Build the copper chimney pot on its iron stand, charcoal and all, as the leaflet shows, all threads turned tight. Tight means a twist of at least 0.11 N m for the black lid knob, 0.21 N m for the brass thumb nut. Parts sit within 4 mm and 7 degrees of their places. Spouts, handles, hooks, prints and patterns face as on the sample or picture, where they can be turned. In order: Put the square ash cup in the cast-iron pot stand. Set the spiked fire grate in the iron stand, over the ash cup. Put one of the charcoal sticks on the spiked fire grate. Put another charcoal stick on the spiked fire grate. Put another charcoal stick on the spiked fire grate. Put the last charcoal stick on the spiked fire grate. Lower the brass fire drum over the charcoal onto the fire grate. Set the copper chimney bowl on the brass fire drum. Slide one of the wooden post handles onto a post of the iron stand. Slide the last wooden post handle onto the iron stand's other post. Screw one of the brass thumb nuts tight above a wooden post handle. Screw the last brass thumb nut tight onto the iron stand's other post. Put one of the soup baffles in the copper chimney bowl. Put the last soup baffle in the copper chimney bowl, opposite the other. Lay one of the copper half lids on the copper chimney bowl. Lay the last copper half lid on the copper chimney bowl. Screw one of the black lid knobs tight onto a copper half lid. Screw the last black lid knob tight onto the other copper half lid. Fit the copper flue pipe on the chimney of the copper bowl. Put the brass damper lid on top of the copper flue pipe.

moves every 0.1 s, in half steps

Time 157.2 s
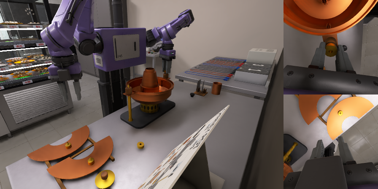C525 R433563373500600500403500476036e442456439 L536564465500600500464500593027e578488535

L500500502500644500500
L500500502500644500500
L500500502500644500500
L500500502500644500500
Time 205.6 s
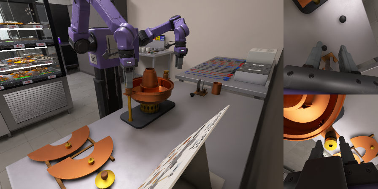C525 R482564410500600500539500408040e432458453 L559564486500600500492500600040e568494569

R500500500500352500500e449510442
R500500500500352500500
R500500500500354500500
R500500500500354500500
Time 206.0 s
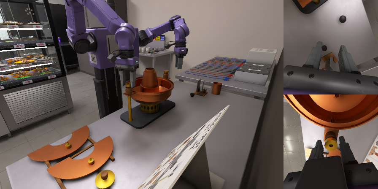C525 R482564410500600501594500467040e423460443 L559564486500600500492500600040e568494569

R500498500500354498500
R500500500500352498500
R500500500500352498500
R500500500498352500500
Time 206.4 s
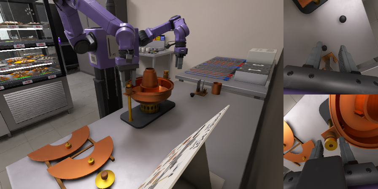C525 R483564410500600501588500547040e415466432 L559564486500600500492500600040e568494569

R500500498498358500500
R500500498500386500500
R500500500500422500477
R500500500500470500500
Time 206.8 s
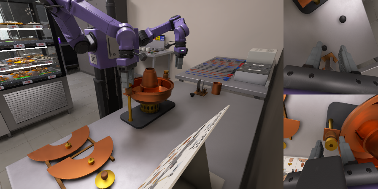C525 R483564410500600500538500592040e409472425 L559564486500600500492500600040e568494569

R500498502500512500500
R498500500500558500500
R498500500500596500500
R498500500500618500500
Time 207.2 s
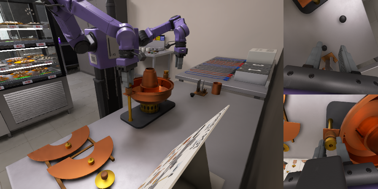C525 R483564410500600500556500583027e410470427 L559564486500600500492500600040e568494569

R498500500500630500500
R498500500500632500500
R498500500500632500500
R498500500500632500500
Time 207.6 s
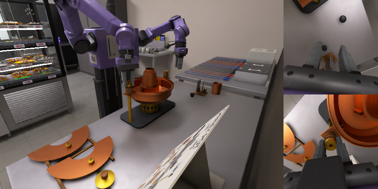C525 R483564410500600500597500525027e417464435 L559564486500600500492500600040e568494569

R500500500500632500500
R500500500500632500500
R500500500500632500500e553478562
R500500500500632500500
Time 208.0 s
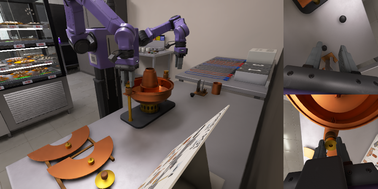C525 R483564410500600500588500453027e424459444 L559564486500600500492500600040e568494568

R500500500500632500500
R500500500500632500500
R500500500500632500500
R500500500500630500500
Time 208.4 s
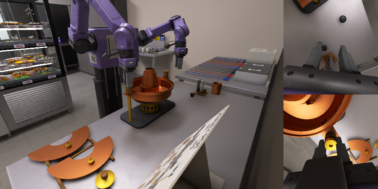C525 R482564410500600500533500406027e432458454 L559564486500600500492500600040e568494568

R500500500500626500500
R500500500500604500500
R500500498500574500500
R500498498500542500500
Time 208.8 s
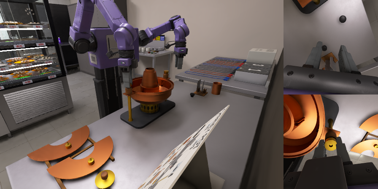C525 R482564410500600500472500404027e439458460 L559564486500600500492500600040e568494568

hold
hold
hold
hold
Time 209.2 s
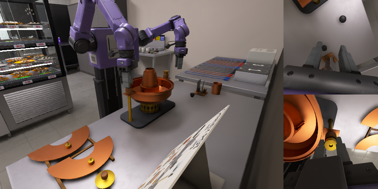C525 R482564410500600500464500407027e439458461 L559564486500600500492500600040e568494569

R500498498500486500500e500500500
R500498498500468500513
R500498498500428500500
R500500500500392500500
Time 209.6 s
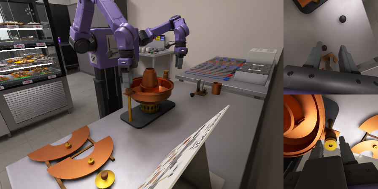C525 R483564410500600500486500401040e438458460 L559564486500600500492500600040e568494569

R500502500500366500500
R500502500500356500500
R500500500500354500500
R500498500500354500500e449508442
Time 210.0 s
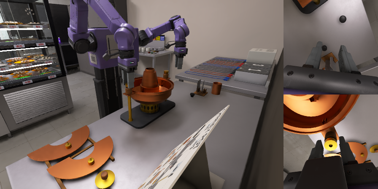C525 R483564410500600500561500420040e430458451 L559564486500600500492500600040e568494569

R500498500500352500500
R500500500500352500500
R500500500500352500500
R500500500500354498500
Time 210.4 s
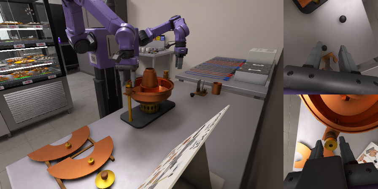C525 R483564410500600500600500491040e422461441 L559564486500600500492500600040e568494569

R500500500500354498500
R500500500500354498500
R500500500500354500500
R500500498500358500500
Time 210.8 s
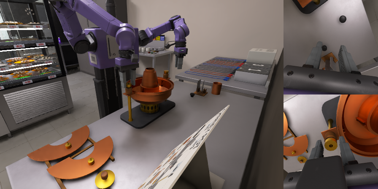C525 R483564410500600500574500567040e413467431 L559564486500600500492500600040e568494569

R500500498500386500500
R500500498500422500477
R500500500500470500500
R498498500500512500500
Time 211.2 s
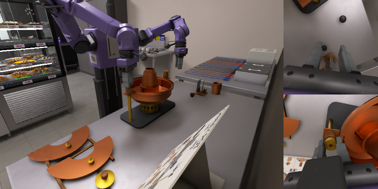C525 R483564410500600500540500592028e409472425 L559564486500600500492500600040e568494569

R498500500500562500500
R498500500500602500500
R498500500498630500500
R498500500498642500500
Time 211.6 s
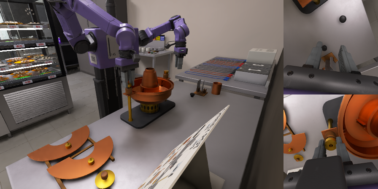C525 R483564410500600500582500558027e413468429 L559564486500600500492500600040e568494569

R498500500500646500500
R498500500500646500500
R498500500500646500500e556466570
R498500500500646502500
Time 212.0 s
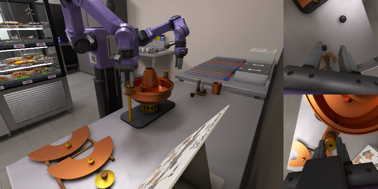C525 R483564410501600500598500480027e420461439 L559564486500600500492500600040e568494568

R500500500500646502500
R500500500500646502500
R500500500500646502500
R500500500500646502500
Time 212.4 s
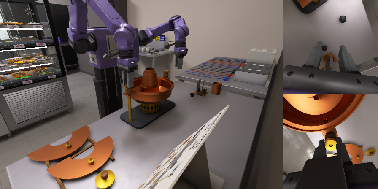C525 R482565410501600500552500414027e429458450 L559564486500600500492500600040e568494568

R500500500500646502500
R500500500500640502500
R500500500500612500500
R500500498500578500500
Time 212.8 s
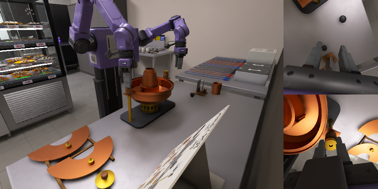C525 R482565410500600500481500402027e437458458 L559564486500600500492500600040e568494568

R500500498500530500500
R500500498500490500513
R500500498500438500500e484498481
R500500498500396500500
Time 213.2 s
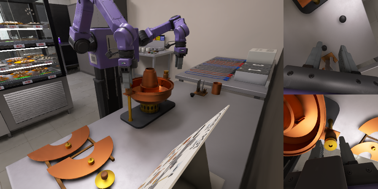C525 R482565410500600500490500401040e437458459 L559564486500600500492500600040e568494569

R500500500500368500500
R500498502500356500500
R500498500500352500500
R500498500498352500500
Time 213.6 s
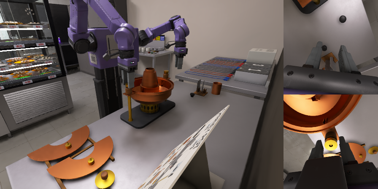C525 R482564410500600501564500423040e430458450 L559564486500600500492500600040e568494569

R500500500498352500500
R500500500500354500500
R500500500500354500500
R500500498500354500500e449530440
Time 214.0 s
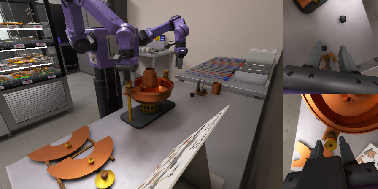C525 R483564410500600500600500495040e421461440 L559564486500600500492500600040e568494569

R500500500500352498500
R500500500500352498500
R500500500500352500500
R500500500500358500500
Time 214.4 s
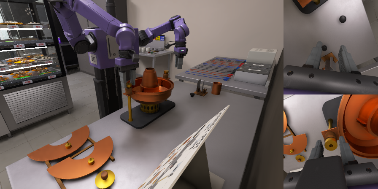C525 R483564410500600500571500571040e413467430 L559564486500600500492500600040e568494569

R500500498500386500500
R500500500500422500477
R500500500500470500500
R500500502500512500500
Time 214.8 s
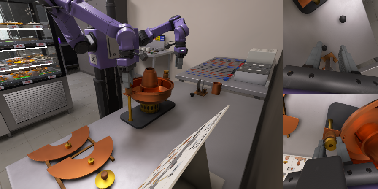C525 R483565410500600500536500593028e409472425 L559564486500600500492500600040e568494569

R500500500500562500500
R500500500500604500500
R498500500500632500500
R498500500500642500500
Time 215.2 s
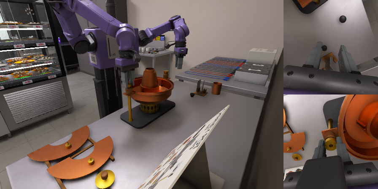C525 R483565410500600500580500560028e412468429 L559564486500600500492500600040e568494569

R498500500500644500500
R500500498500646500500
R500500498500646502500
R500500498500646502500
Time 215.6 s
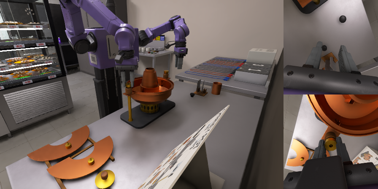C525 R483565410501600501599499483027e420462439 L559564486500600500492500600040e568494569

R500500498500646502500e560474569
R500500498500646502500
R498500498500646502500
R498500498500644502500
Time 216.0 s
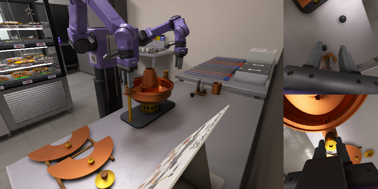C525 R483565410501600501555500416027e429458449 L559564486500600500492500600040e568494568

R498500498500644502500
R498500498500640502500
R500500498500614502500
R500498498500580502500
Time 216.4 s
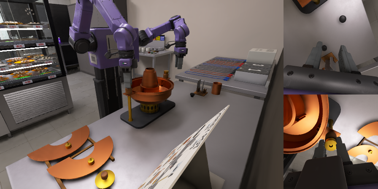C525 R483565410501600500485500401027e437458458 L559564487500600500492500600040e568494569

R500498498500544502500
hold
hold
hold
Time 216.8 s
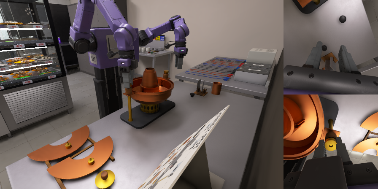C525 R483565410501600500471500404027e439458460 L559564486500600500492500600040e568494569

hold
R498498498500484502500
R498498498500466502513
R498498500500428500500
R498500500500392500500e467498465
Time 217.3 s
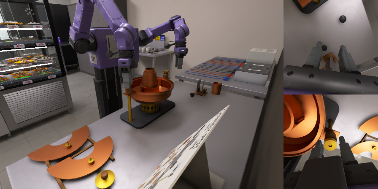C525 R483564410500600500486500401040e437458458 L559564486500600500492500600040e568494569

R500502502500366500500
R500502500500356500500
R502500500500352500500
R500500500500352500500
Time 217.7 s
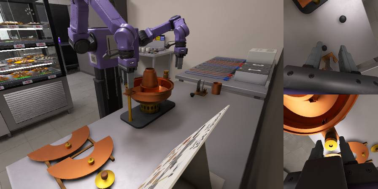C525 R483565410500600501559500419040e430458450 L559564486500600500492500600040e568494569

R500498500498352500500
R500500500500354498500
R500498500500354498500
R500500500500354500500
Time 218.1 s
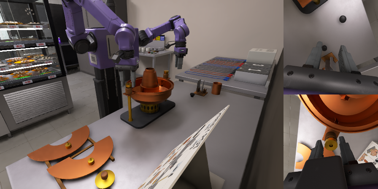C525 R483565410500600500599500489040e421461439 L559564486500600500492500600040e568494569

R500500500500352500500
R500500500500352500500
R500500500500352498500
R500500498500358498500
